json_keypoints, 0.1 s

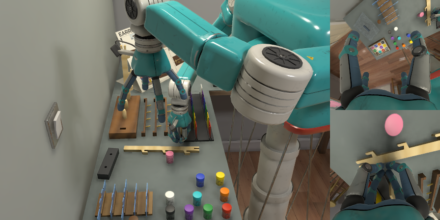R 293 -200 46, 1 1 -100, 20 -98 -1, 9, tips 0 -11 123, 11 0 123, 0 12 123, -11 0 123. L 456 120 428, 0 0 -100, 1 -100 0, 126, tips 0 73 123, 73 0 123, 0 -73 123, -73 0 123. Base. Camera 593 751 812, -21 -82 -54, -96 27 -3
{"right": {"points": [291.2, -201.7, 166.4, 290.1, -185.8, 46.6, 295.8, -214.7, 46.3], "thumb": [0.0, -11.2, 122.9], "index": [11.4, 0.0, 122.9], "middle": [0.0, 11.6, 123.0], "ring": [-10.6, 0.0, 123.1]}, "left": {"points": [456.5, 120.2, 548.0, 457.4, 47.1, 428.0, 455.3, 193.2, 428.0], "thumb": [0.0, 72.7, 123.1], "index": [72.8, 0.0, 123.1], "middle": [0.0, -72.8, 123.1], "ring": [-72.8, 0.0, 123.1]}, "base": [0.0, 0.0, 0.000]}

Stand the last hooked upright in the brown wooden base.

{"right": {"points": [280.7, -192.4, 169.2, 280.8, -176.1, 49.4, 282.5, -205.3, 49.0], "thumb": [0.0, -10.6, 122.6], "index": [10.9, 0.0, 123.1], "middle": [0.0, 11.5, 123.0], "ring": [-10.9, 0.0, 123.3]}, "left": {"points": [456.5, 120.2, 547.8, 457.4, 47.2, 427.8, 455.3, 193.2, 427.8]}}
